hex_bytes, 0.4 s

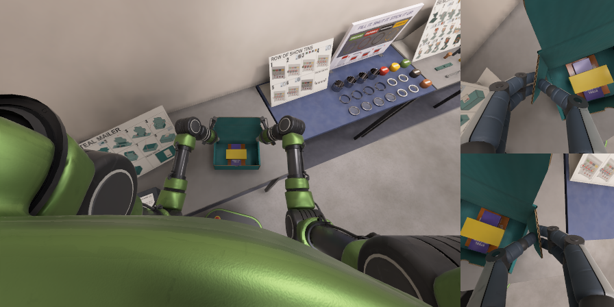R 169 815 439, 2 87 50, 88 -25 41, 0, tips 0 -9 144, 12 6 146, -12 6 146. L -98 816 439, -2 87 50, 88 25 -40, 0, tips 0 8 144, 12 -6 145, -12 -7 146. Base. Camera 1015, 0 92 38, 100 0 0

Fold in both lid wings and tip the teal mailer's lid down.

80F74C7D97BD760C2CFFF8008008008008008008008008008108B27DB85074F3DFFFF800800800800800800800800800800800800
